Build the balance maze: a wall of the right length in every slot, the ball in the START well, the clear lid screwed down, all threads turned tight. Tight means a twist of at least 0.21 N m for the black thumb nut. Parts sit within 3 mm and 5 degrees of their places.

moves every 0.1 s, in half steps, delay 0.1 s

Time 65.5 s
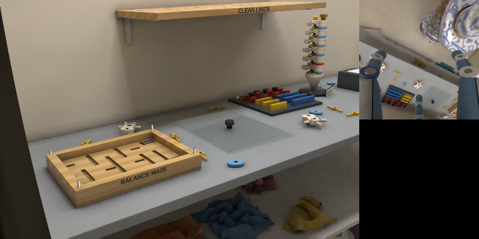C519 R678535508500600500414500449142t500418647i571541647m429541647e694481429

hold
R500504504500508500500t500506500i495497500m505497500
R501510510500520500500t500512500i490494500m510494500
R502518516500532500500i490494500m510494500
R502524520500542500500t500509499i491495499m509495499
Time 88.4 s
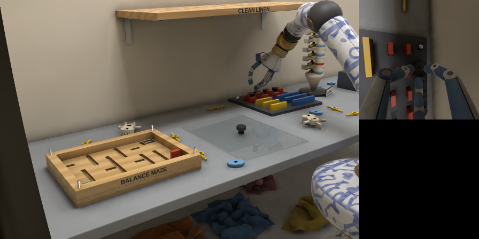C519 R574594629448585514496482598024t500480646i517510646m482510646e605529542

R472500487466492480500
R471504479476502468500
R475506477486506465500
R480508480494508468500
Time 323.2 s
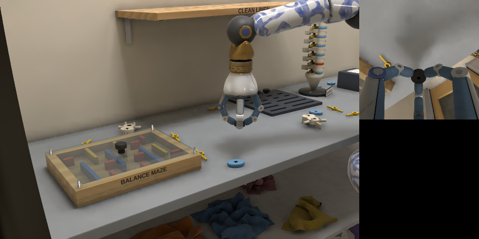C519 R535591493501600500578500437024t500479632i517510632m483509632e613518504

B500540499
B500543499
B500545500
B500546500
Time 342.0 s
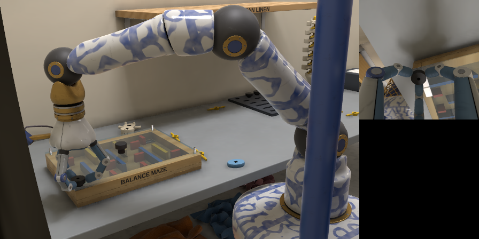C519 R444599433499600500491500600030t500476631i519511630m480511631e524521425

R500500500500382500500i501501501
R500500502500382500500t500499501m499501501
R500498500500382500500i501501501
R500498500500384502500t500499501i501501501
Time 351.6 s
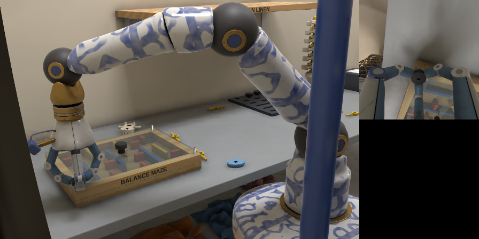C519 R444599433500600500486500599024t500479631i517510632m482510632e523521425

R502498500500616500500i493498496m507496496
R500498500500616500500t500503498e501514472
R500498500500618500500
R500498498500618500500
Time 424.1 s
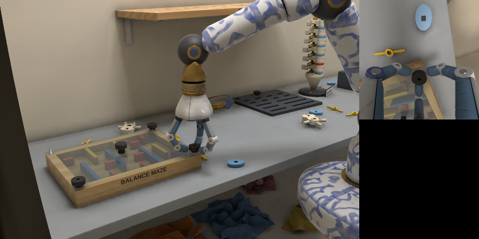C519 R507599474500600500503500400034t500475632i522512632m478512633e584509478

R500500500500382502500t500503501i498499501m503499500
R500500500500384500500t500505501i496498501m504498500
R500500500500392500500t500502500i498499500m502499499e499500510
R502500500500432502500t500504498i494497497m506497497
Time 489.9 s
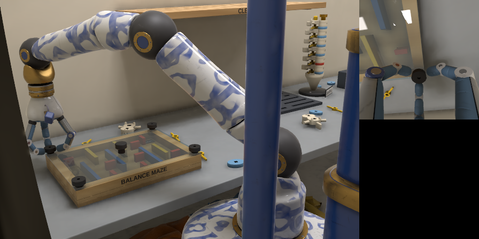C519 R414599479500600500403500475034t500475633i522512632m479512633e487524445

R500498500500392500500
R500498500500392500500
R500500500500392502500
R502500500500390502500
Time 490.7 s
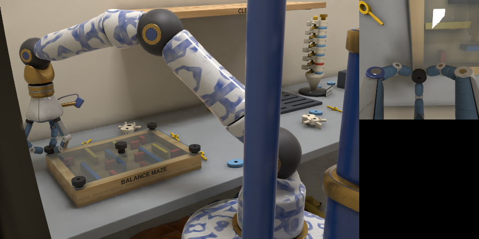C519 R414599479500600500524500403030t500477633i521512632m480512633e490523453

R500500500500438500500t500504500i496498500m504498500
R500500500500480500500t500503500i496498500m501500500
Rt500501499i497497498m504498498
R500500500500500502500t500507494i489493492m512493491
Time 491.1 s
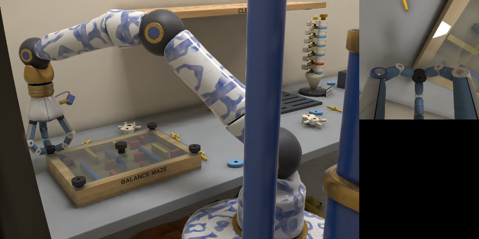C519 R414599479501600500550500413025t500480633i518511633m481510633e490524455

Rt500510493i486491489m516491488
R500498500500500500500t500509494m515492490
hold
hold
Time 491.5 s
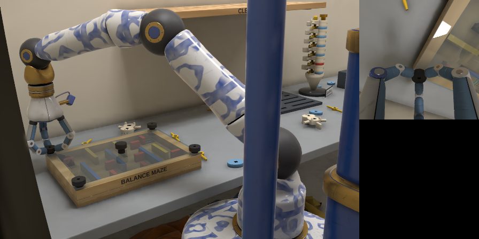C519 R414599479500600500550500413023t500480632i517510632m483510632e491523454

R500498502500550500500
R500496502500600500500
R500496502500616500500t500509494i485491490m514491490
R502496500498618500500t500511493i483490488m516490488
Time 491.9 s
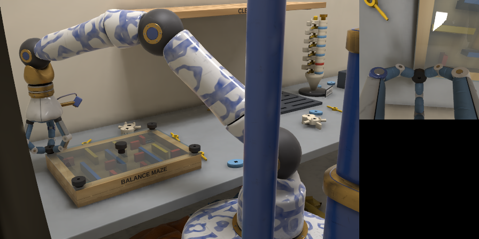C519 R414599479500600500493500400023t500480632i518510632m483510632e490523452

R502496500498618500500t500512492i481489486m518489486
R502498500500618500500t500513491i481489484m519489485e491500475
R500498500500618498500
R500496500500618498500
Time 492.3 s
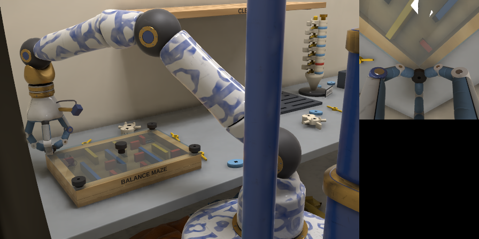C519 R414599479500600500417500444023t500480632i517510632m483510632e488524447

R502496500500616500500
R502496500500616500500
R500496500500618500500
R500496500500618500500
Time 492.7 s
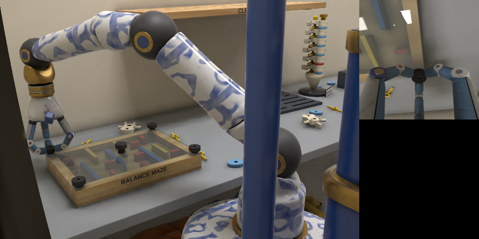C519 R414599480500600500404500529023t500480632i517510632m483510632e487524444

R500498500500618500500e489504475
R500498498500618500500
R500498498500618500500
R498496498500618500500i479491484m516487486
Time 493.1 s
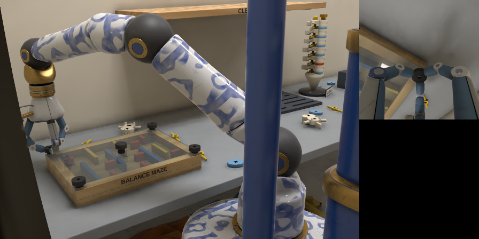C519 R415599480500600500463500593024t500480632i520507632m486512631e485525439

R496496498500618500500i477492484m514486487
R500500500500474500500
Ri477497484m513481486
hold
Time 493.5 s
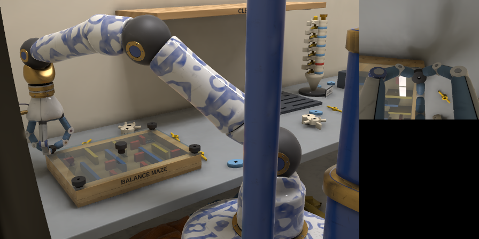C519 R414599479500600499474501597023t500480632i517507632m483511632e484525439

hold
hold
Rt500510494i485495490m513489490
R504498502t500503499i495498498m504496498
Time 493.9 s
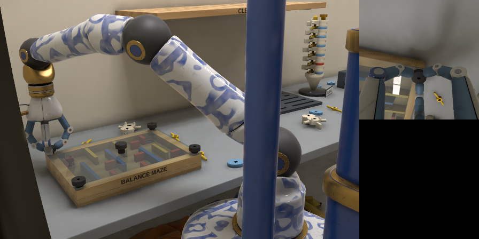C519 R414599479500600500474500597023t500480632i517508632m483511632e484525439

Rt500499500i501500500m500500501
Rt500498500i501501500m499501500
R504498502t500498499i501501499m498501499
R502494502t500498499i501501499m498501499
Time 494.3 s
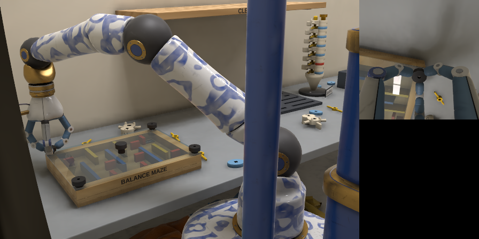C519 R415598479500600499474501596028t500478632i520509633m482512633e484525439

R502480500t500494500i505504499m494503500
R504464498t500494501i506506500m494503501
R507448489
R512440481i502503500m497501500
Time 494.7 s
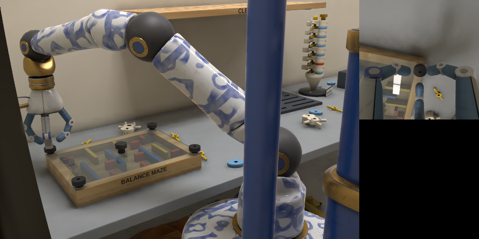C519 R416589478500600499474500596041t500472633i525514632m476515633e486523439

R517440474i500501500
R519446470
R515456472
R512468481
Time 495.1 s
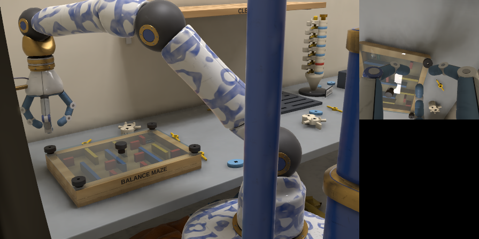C519 R419579472500600500474500596042t500471633i525515632m475515633e492518436

R507484489
R504494496500500500500
hold
R500500500
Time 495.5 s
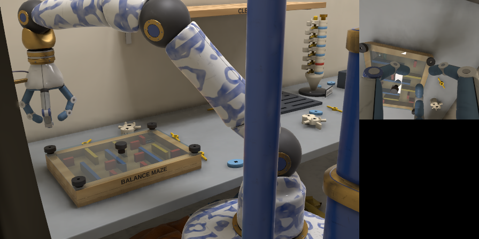C519 R420577471500600500474500596042t500471633i525515632m475515633e493517435

hold
hold
R502502502
hold
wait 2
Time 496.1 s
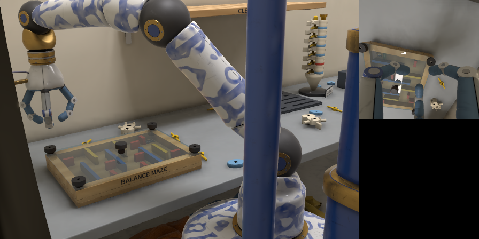C519 R420577471500600500474500596042t500471633i525515632m475515633e493517435

R500500500
hold
hold
hold
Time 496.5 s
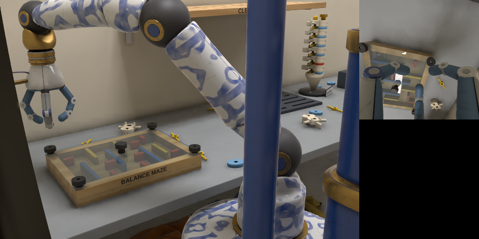C519 R420577471500600500474500596042t500471633i525515632m475515633e493517435

hold
hold
hold
hold
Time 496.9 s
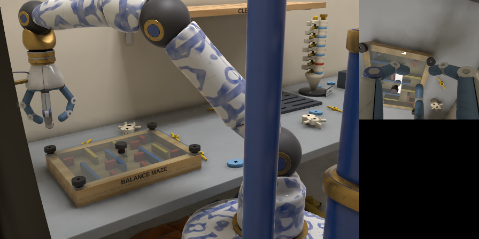C519 R420577471500600500474500596042t500471633i525515632m475515633e493517435

done
